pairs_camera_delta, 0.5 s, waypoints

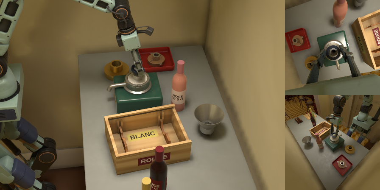R -12 -115 1891, 23 69 68, 14 67 -73, 57. Base. Camera 1373, 1 -74 -67

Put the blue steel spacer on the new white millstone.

position x=+3 y=+3 z=+3 rotation rx=-0.1 ry=+0.0 rz=+0.3 grip=-9
